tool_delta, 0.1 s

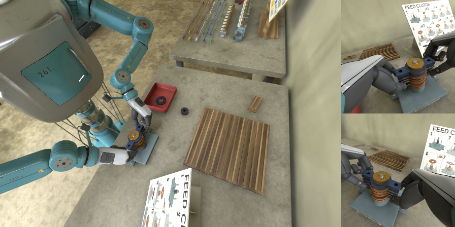R -207 569 212, 19 86 47, 94 -1 -35, 7, tips 16 32 123, 15 62 125, 7 45 63. L -172 568 305, -16 86 -48, -94 2 34, 6, tips 16 -32 124, 16 -62 126, 7 -45 63. Base. Camera 638, -7 83 55, 100 9 0

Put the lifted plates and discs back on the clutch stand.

R498500504500500500493t504532485i506468484m500500500 L497500504500500500494t505465484i507535482m500500500 B500500500
